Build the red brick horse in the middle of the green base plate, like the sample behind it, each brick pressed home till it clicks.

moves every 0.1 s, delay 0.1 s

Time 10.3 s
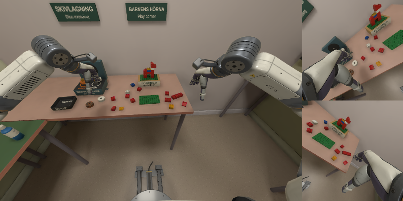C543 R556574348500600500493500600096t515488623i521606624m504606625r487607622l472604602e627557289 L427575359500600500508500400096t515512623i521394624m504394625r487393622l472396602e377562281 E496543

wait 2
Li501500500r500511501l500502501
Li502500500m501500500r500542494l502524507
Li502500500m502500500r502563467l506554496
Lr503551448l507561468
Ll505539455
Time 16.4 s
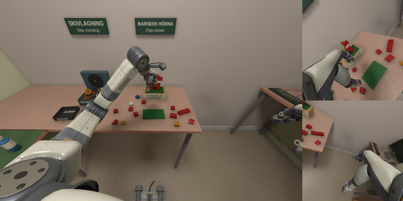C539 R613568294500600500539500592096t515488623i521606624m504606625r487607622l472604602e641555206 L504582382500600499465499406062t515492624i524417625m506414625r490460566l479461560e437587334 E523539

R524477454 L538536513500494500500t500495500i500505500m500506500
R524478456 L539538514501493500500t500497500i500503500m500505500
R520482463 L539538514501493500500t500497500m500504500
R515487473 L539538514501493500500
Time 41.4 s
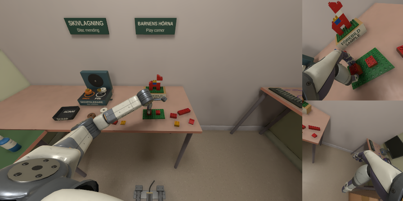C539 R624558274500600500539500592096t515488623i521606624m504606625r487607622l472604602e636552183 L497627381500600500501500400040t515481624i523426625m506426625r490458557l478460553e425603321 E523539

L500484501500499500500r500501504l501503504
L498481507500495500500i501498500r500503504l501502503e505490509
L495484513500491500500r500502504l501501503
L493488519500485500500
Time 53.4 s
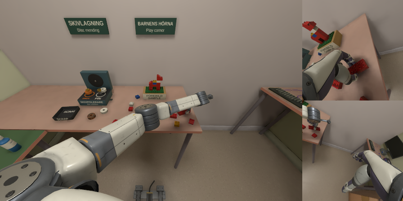C539 R624558274500600500539500592096t515488623i521606624m504606625r487607622l472604602e636552183 L563634386500600500537500407025t515474624i523433625m506433625r490460564l479460558e498581324 E523539

L500491500i498521493m499521491r500500497e496492504
L496482500500501499500r500500497l501499498e488486513
L490476500500503500500r500500497l500500498e478484518
L478475499500505500500t505460481i497521492r500500497l500500498e464490523
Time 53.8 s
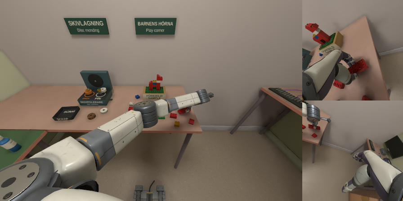C539 R624558274500600500539500592096t515488623i521606624m504606625r487607622l472604602e636552183 L560626386500600500535500406025t515474624i524433625m506434625r490460560l479460555e493577328 E523539

L466478498500507500500
L455482497500508500500r500499497l500499498
L448487497499509500500
L445490496499510500500
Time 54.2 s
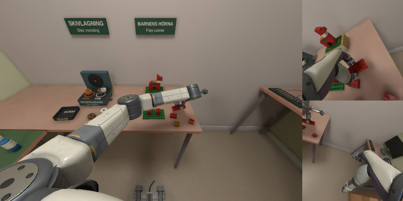C539 R624558274500600500539500592096t515488623i521606624m504606625r487607622l472604602e636552183 L543620384500600500524500403025t515473624i523433625m506433625r490459557l479459553e471577337 E523539

L444493496499511500500r499499499l500499498e432502509
L445494496500510500500e434499504
L446496497500510500500e438496500
L451497497499509500500r500499499e444499495
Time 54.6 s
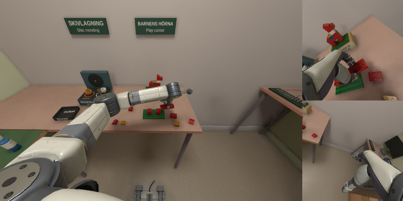C539 R624558274500600500539500592096t515488623i521606624m504606625r487607622l472604602e636552183 L521618383501600501510501401025t515473624i523433625m506433625r490458557l478458551e445577338 E523539

L457498497499508500500e452502492
L464501497499506500500e461503491
L471503498500504501500
L479505499500503501500
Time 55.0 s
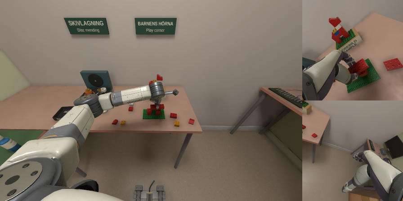C539 R624557274500600500539500592096t515488623i521606624m504606625r487607622l472604602e636552183 L509618382500600500503500400025t515473624i523433625m506433625r490458556l478458551e428578335 E523539

L488507500
L495507500
L499504500
hold
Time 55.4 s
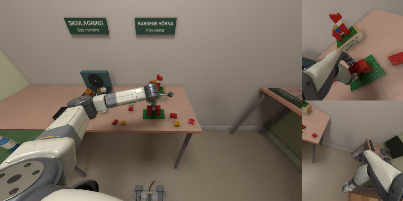C539 R624557274500600500539500592096t515488623i521606624m504606625r487607622l472604602e636552183 L505620381500600500502500400025t515473624i523433625m506433625r490457556l478458551e425578334 E523539

Lt504460482r500499500
hold
L500500500
L500502500500501500500
L501504500
L501506500500501500500
L500506500
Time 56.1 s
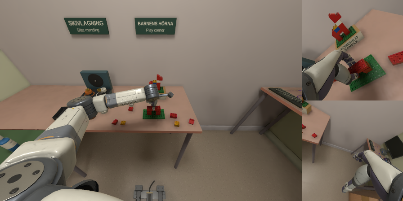C539 R624557274500600500539500592096t515488623i521606624m504606625r487607622l472604602e636552183 L506621381500600500501500400025t515473624i523433625m506433625r490457556l478458551e425579334 E523539

L500504500
hold
hold
L500509500
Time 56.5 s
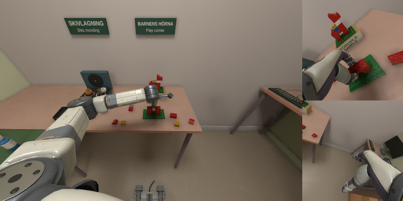C539 R624557274500600500539500592096t515488623i521606624m504606625r487607622l472604602e636552184 L506621382500600500501500400025t515473624i523433625m505433625r490457556l478458551e425579334 E523539

L500514500
L500517500
L500520500
L499521500
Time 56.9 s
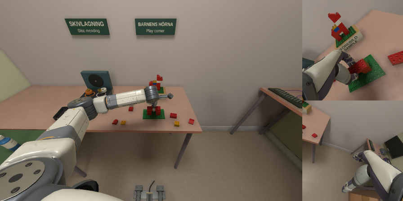C539 R624557274500600500539500592096t515488623i521606624m504606625r487607622l472604602e636552184 L506623383501600501501501400025t514474624i523434625m505434625r490457556l478458551e425580334 E523539

hold
hold
L499509500t502478493i499510497m500511496
L499501500t500501500i500501500m500501500
L500500500t500502500i500498500m500498500
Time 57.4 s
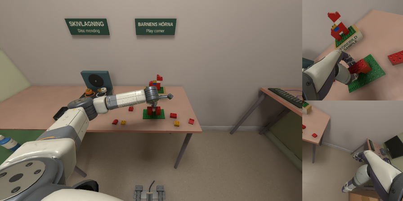C539 R624558274500600500539500592096t515488623i521606624m504606625r487607622l472604602e636552184 L506623382500600501501501400026t515474624i523433625m506433625r490457556l478458551e425580334 E523539

L500500499t500504500i500496500m500496500
Li500496500m500496500
Lt500502500i500497500
Lt500502500i500499500r500501502l500501501
